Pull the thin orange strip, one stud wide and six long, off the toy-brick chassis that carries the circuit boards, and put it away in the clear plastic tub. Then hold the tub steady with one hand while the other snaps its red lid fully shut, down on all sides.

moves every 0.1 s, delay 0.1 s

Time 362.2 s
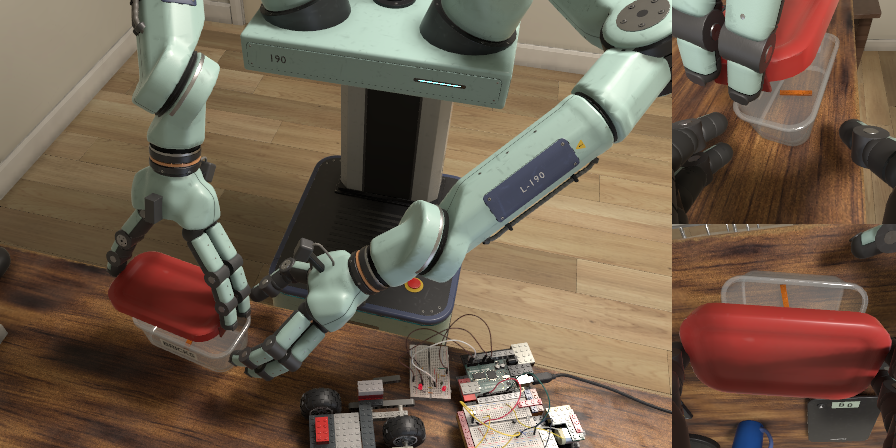C546 R447666380487595470591500458152t500405675i515594676m485593676e450550473 L469686376419559497502509600099t500562676i515440678m485440678e591606420

L479516499
R500500500 L483512500
L490506500
hold
L500500500
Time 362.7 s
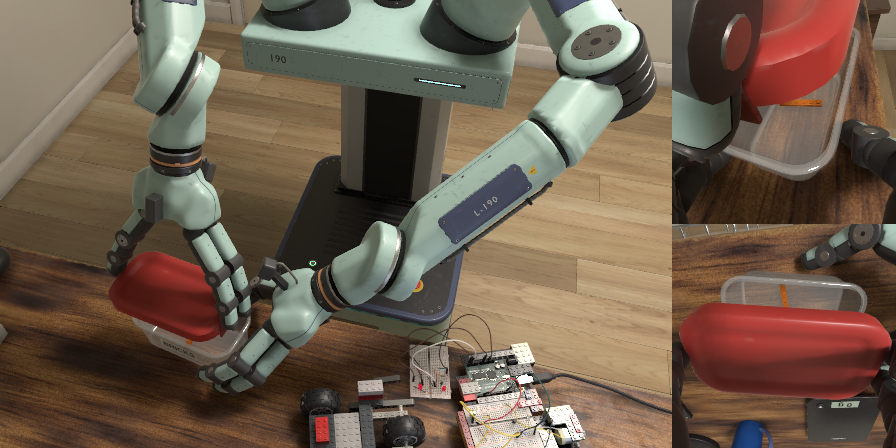C546 R447666380487595470591500458152t500405675i515594676m485593676e450550473 L461693375419559496502510599099t500562676i515440678m485440678e584610419

Lt500496500i500501500m500501500
Lt500493500i500504500m500505500
Lt500490500i500508500m500508500
Ri500479508m500484506 Lt500490500i500510500m500511500
Li500511498m500512497
Lt500493497i500511493m500512492
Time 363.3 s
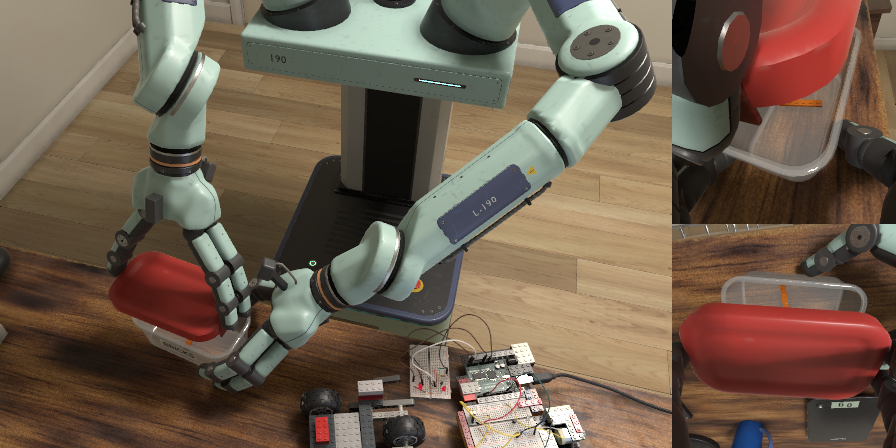C546 R447666380487595470591500458152t500405675i515594676m485593677e450550473 L461693375419559496502510599081t500551676i515447678m485448678e584610419

Lt500502500i500499500m500512487
Lm500505493
Lt500494500i500507500m500499502
Lt500489499i500511497m500498505
Lt500486498i500512497m500502504
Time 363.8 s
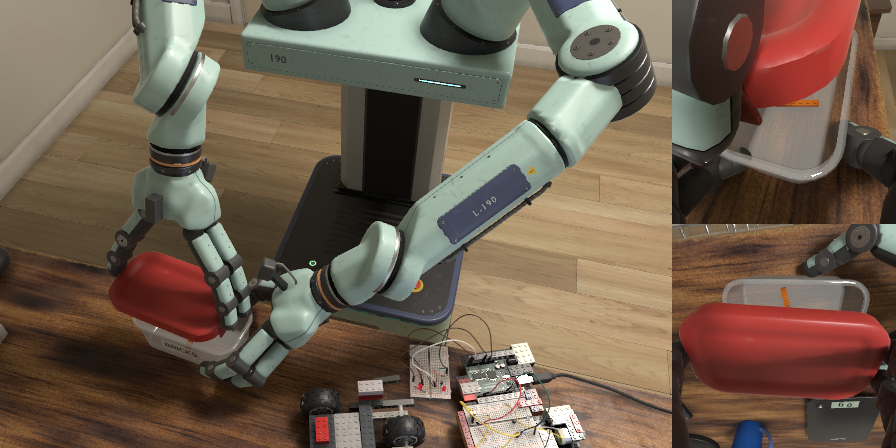C546 R447666380487595470591500458152t500405675i515594676m485593677e450550473 L461693375419559496502510599074t500551676i515451677m485458670e584610419

Lm500506500
Li500510499
hold
hold
R506509502498499503500
R512519503497498506500
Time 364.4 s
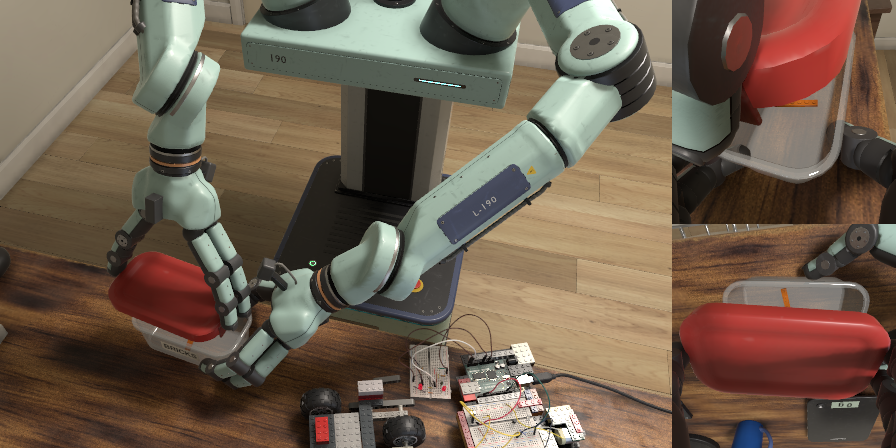C546 R447666380487595470591500458152t500405675i515594676m485593677e450550473 L461693375419559496502510599072t500550676i515452675m485458672e584610419

R515523504497497507500
R513521503496497507500t500525508i500479507m500485505
R508515503
R504509501
R500505500
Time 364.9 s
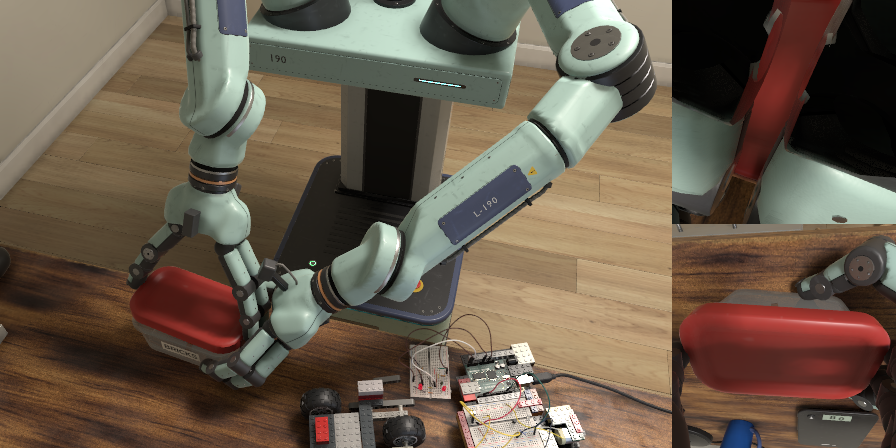C546 R453677381479591464592507462152t500405675i515594676m485593677e464552470 L461693375419559496502510599072t500550676i515452675m485458672e584611419

R499505500
R498502499
R496501498
R494500499
R494500499
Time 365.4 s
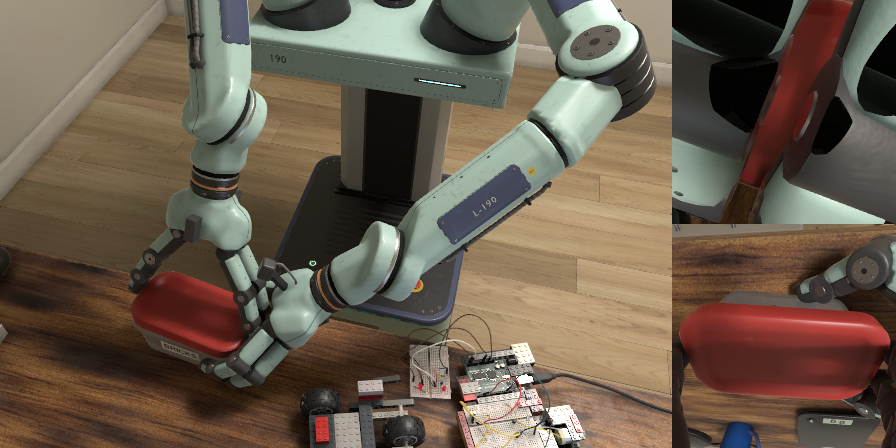C546 R452678380479591464592507462152t500405675i515594676m485593677e463553469 L461693375419559496502510599072t500550676i515452675m485458672e584610419

R496501499501500499500
R498502499503500497500
R498502499503501496500
R498502499503501496500
R499502500
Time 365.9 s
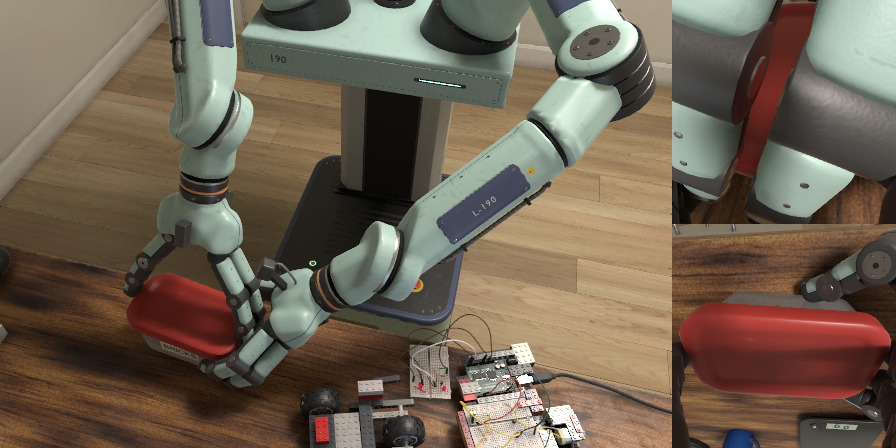C546 R450679380482593468592504462152t500405675i515595676m485593677e456555468 L460693375419559496502510599072t500549676i515451675m485458672e584610419

R499503500501500499500
R499503500501500499500
R499503500
hold
hold
